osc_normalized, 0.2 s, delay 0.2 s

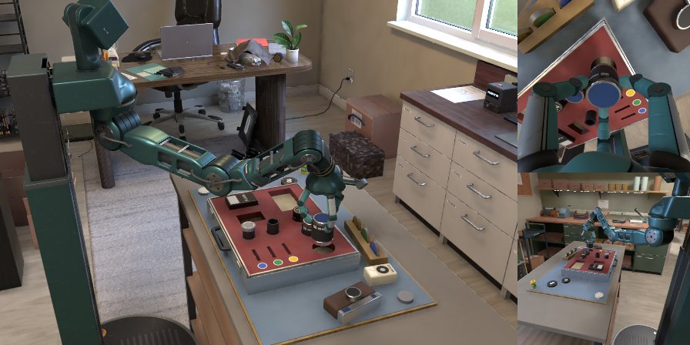R 545 -372 148, 0 0 -100, -91 -42 0, 52, tips 0 -35 152, 30 17 152, -30 17 152. Base. Camera 15 -1437 885, 28 85 -45, 95 -32 -1

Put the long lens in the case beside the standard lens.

[0.001, 0.002, 0.000, 0.000, 0.000, 0.000, 0.50, 0.000, 0.000, 0.000, 0.000, 0.000, 0.000, 0.000, 0.000, 0.000, 0.000, 0.000, 0.000]
